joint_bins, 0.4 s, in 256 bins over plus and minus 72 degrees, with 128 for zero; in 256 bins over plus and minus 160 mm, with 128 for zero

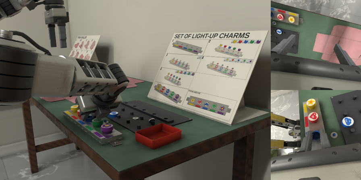R joints 69 71 -85 105 -49 56 -77, 399 -192 815, 0 78 -63, 100 0 0, 22. L joints 119 24 -92 94 -63 97 -109, 401 62 1021, 0 0 -100, 0 100 0, 110. Torso joints 294. Base. Camera 124 -877 1051, 53 82 -22, 84 -55 -3

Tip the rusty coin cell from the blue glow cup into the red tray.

130 130 130 131 128 130 131 0 128 128 128 129 128 128 129 255 128 128 128 128
